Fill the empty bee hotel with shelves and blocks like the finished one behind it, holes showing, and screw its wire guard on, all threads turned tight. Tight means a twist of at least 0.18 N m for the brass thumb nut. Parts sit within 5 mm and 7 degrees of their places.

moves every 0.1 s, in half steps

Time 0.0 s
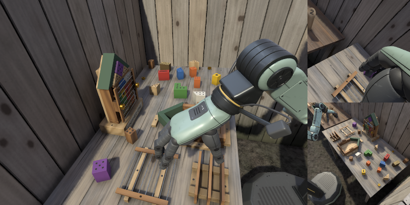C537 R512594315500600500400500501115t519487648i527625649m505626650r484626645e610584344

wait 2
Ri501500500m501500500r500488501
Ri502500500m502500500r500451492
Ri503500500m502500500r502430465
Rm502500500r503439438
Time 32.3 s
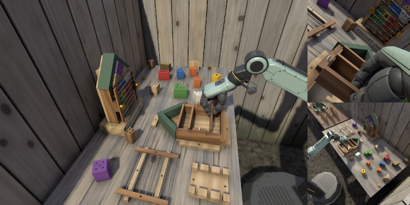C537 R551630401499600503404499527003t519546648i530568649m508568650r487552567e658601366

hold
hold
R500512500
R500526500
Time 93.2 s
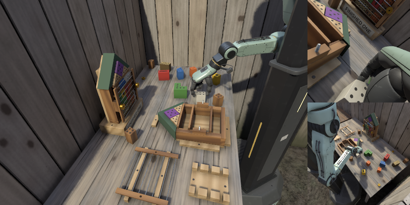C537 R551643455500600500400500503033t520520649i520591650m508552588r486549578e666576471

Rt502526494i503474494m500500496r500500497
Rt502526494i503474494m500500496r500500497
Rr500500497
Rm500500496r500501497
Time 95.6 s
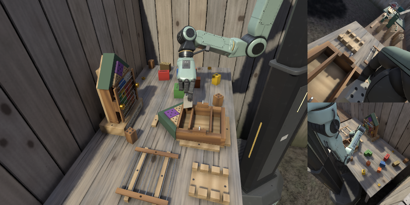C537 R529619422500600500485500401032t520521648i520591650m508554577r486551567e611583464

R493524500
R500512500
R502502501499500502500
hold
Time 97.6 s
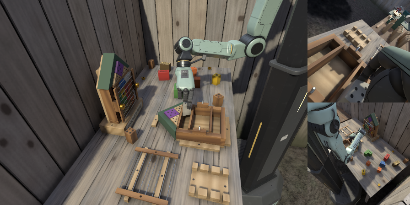C537 R528629421500600500489500401032t520521648i520591650m508554577r486551567e611583464

hold
R500510500
R500522500
R502532501
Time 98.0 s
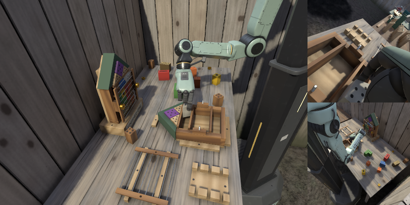C537 R528633421500600500489500401032t520521648i520591650m508554577r486551567e611583464

R500534503
R500530503
R500520500t501519496i503480496m500500499r500501500
R500510500t500507499i501493499m500500499
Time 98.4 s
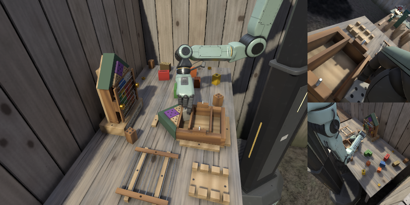C537 R528639421500600500489500401032t520521648i520591650m508554576r486551567e611583464

Rt500499500i500501500m500500501r500499500
Rm500500501r500499500
Ri500501500
Rt500499500
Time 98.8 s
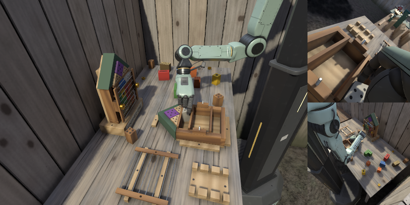C537 R528639421500600500489500401035t520519649i520593650m508554577r486550567e611583464

Rt500497500i500503500
Rt500494500i500506500m500499504r500499503
Rt500496500m500500507r500499506
Ri500502500m500499509r500499506
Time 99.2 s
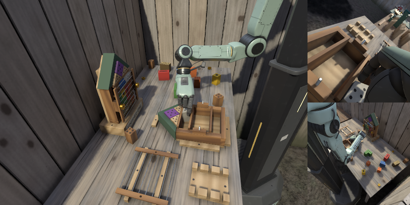C537 R528638421500600500489500401042t520515649i520598650m508553580r487549570e611583464

Rm500500507r500499507
Rm500500505r500499506
Rm500500503r500499505
Rm500500502r500500503
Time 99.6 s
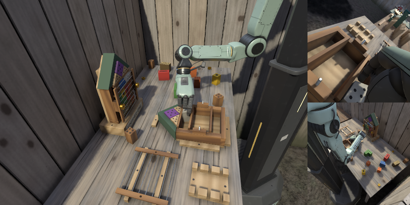C537 R528638421500600500489500401042t520514649i520598650m508553588r487548578e611583464

hold
R500498500m500500501
R500484500
R498470499t500502500i500498500
R486466495502504501500t500505500i500495500
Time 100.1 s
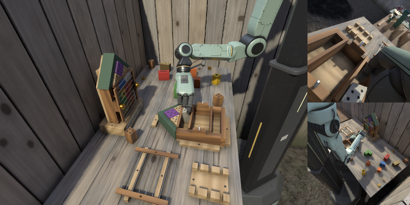C537 R528635421500600500489500401041t520514649i520597650m508552589r487548580e611583464

R470472487500508503500
R445482477501512508500t500505500i500496500
R424492468502516511500i500497500
R405496459503520512500t500511499i501489499m500500497r500500497
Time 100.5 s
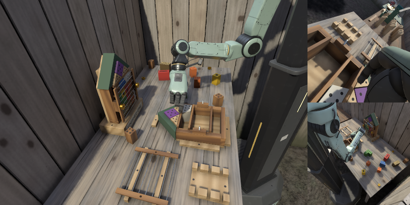C537 R516631417495600501480500402033t520520649i520592650m508552590r487548580e604582462

R395500454504522515500t500501500i500499500m500500501r500500501
R391502452505524516500m500500501r500500501
R393504453505524516500
R391506452505524516500
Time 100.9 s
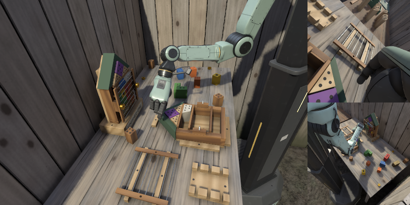C537 R493631406486599507463501407031t520522648i520591650m508552590r487548580e590578456

R392506454507524518500
R398508456507522518500
R405508457505520516500
R416510462506518515500
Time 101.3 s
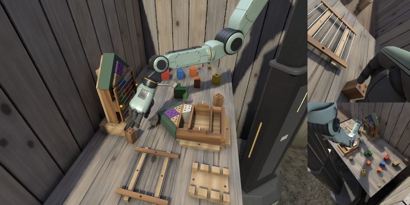C537 R470633397477596515448501415031t520521649i520591650m508552590r487548580e575569447

R427512468506516512500
R450516477504510508500
R474516488501506506500
R491514496
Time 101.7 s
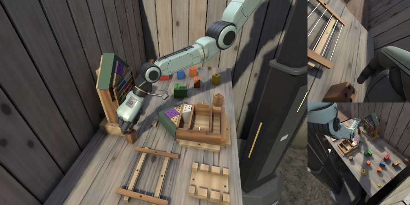C537 R458636391474594520441501419031t520521649i520591650m508552590r487548580e564560440

R498506499500500503500
hold
hold
R502506501
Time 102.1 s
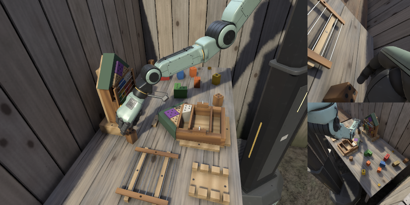C537 R458637391473594520441500419031t520521649i520591650m508552590r487548580e564559439

R503510502
R503518502
R502522501
R500522500
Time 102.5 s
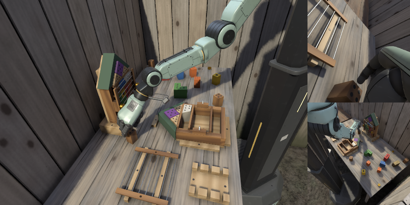C537 R458641392473594520441500419031t520521649i520591650m508552590r487548580e563559439

R500518500
hold
hold
Rt500502500i500499500
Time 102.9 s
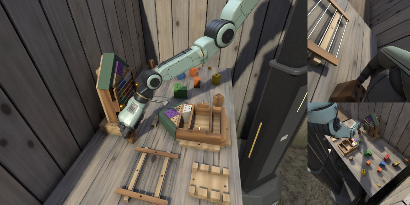C537 R458643392473594520441500419031t520521649i520591650m508552590r487548580e562558439

Rt500505500i500495500
R500500500
Rt500504500i500495500
Rt500504500i500495500
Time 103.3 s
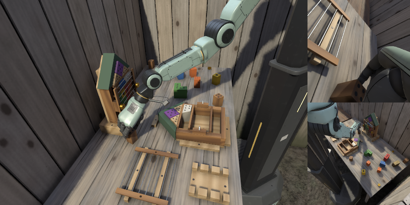C537 R458643392473594520441500419025t520526649i520587650m508552590r487548580e562558439

hold
Rt500503500i500495500
Rt500504500i499500500
Rt500504499i500495499m500500499r500500499
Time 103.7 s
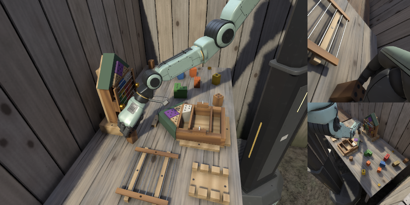C537 R458643392473594520441500419020t520529649i520584650m508552590r487548580e562558439

Rt501514497i502485496m500500497r500500497
Rt502521494i504476493m500499496r500500496
Rt502524493i504475492m500500496
Rt502524493m500500496r500500496
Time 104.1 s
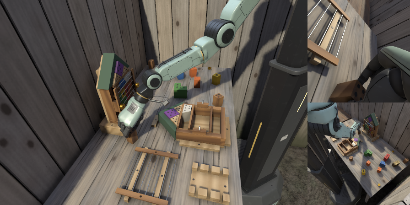C537 R458643392473594520441500419018t520530648i520582650m508552585r487548576e562558439

Rm500500496
Rm500500496r500500497
Rm500500496r500501497
hold
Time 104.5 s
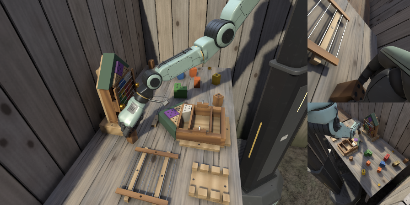C537 R458643392473594520441500419018t520530648i520582649m508552580r487549572e562558439

R500498500m500500496r500501497
R500486500
R504472498t501524493m500501497r500501497
R514456491500498500500
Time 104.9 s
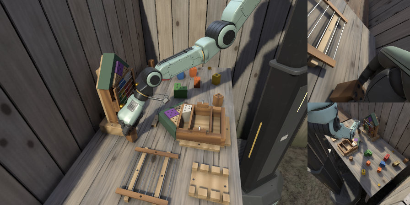C537 R459639391473594520441500419018t520530648i520582649m508553577r487550569e564559439

R528444486500496500500
R547446480500492500500i504475493m500501499r500501499
R565454476500490500500
R578462473501488498500
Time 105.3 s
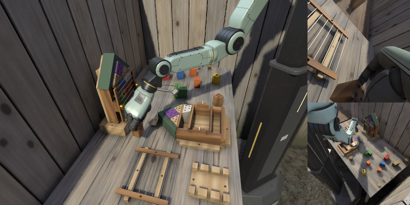C537 R470628386471594518446500416018t519531648i520582650m508554576r486551567e575567441

R590468477501486498500
R602476484500484500500
R612482496500484500500
R620484510501482498500
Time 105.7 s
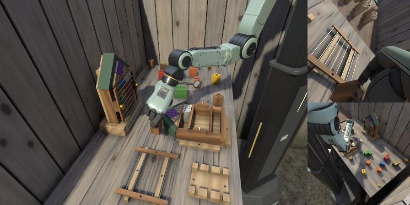C537 R493622384469594515457500410018t519530648i520582650m508554575r486551567e591577446

R618488526501482498500
R611492535501482498500
R595496541500484497500
R575502541500488497500
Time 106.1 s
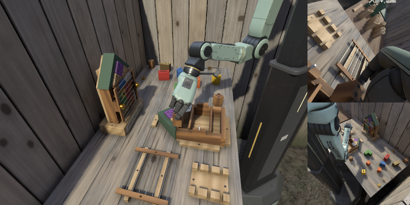C537 R515621392467594510468499405018t519530648i520582650m508554575r486551567e610583457

R550510530501492498500
R528514519501496498500
R510512510501498498500
hold
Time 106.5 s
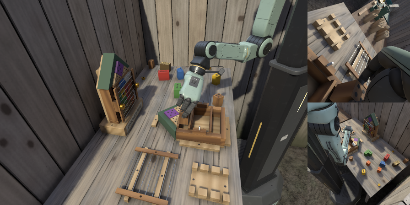C537 R521623396467594510471500404018t519530648i520582650m508554575r486551567e618584461

hold
hold
hold
R501500496
R499502494500502500500
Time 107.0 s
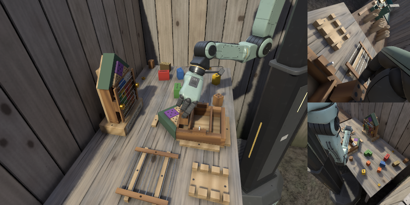C537 R521623395467594510471500404018t519530648i520582650m508554575r486551567e617584461

R500504497
R500504500
R500508500
R500510500
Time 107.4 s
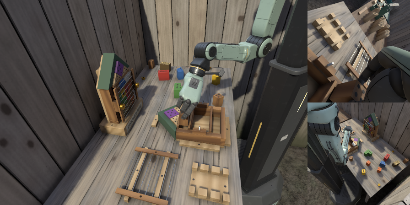C537 R520624395467594510470500405018t519530648i520582650m508554575r486551567e617584461

R502510501
R502510501
R500510503
R500510503
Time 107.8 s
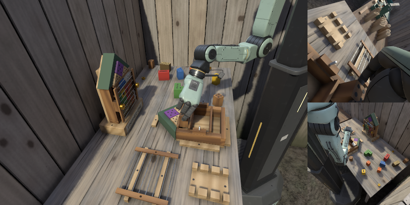C537 R521626395467594510470500404018t519530648i520582650m508554575r486551567e618584461

R500510500
R500512500
R500510500
R500508500
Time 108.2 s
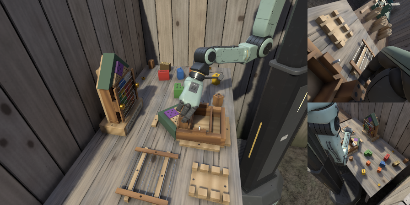C537 R520629395467594510470500405018t519530648i520582650m508554575r486551567e618584461

hold
hold
Rt503524493
hold
R500502500
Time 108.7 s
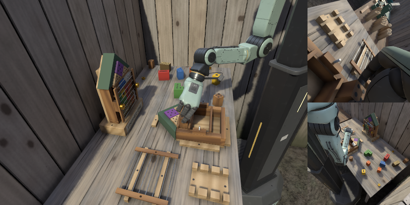C537 R520630395467594510470500404018t520530648i520582650m508554575r486551567e618584461

R500510500
R501520498
R501532498
R501536498
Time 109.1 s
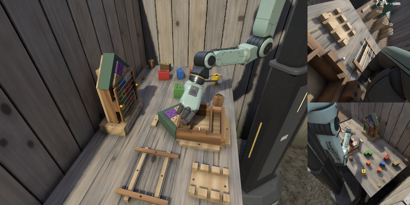C537 R520634395467594510470500404018t520530648i520582650m508554575r486551567e618584461

R501532498
R501522498t502519495i503480494
R500510500t501507499i501492499
Rt500499500i500501500
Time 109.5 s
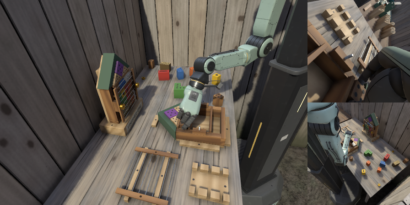C537 R521639395467594510470500405019t520530648i520582650m508554575r486551567e619584462

hold
Ri500501500
Rt500500499i500501500
Rt500499500i500504500
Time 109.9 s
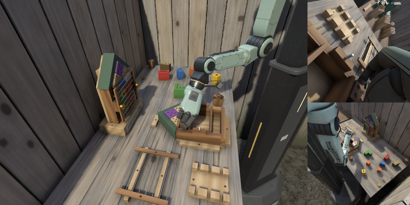C537 R521639395467594510470500405022t520527648i520583650m508554575r486551567e619584462

Rt500496500i500507500m500499503r500499503
Rt500496500i500507500m500499507r500499506
Rt500497500i500507500r500499506
Rt500499500m500500507r500499507
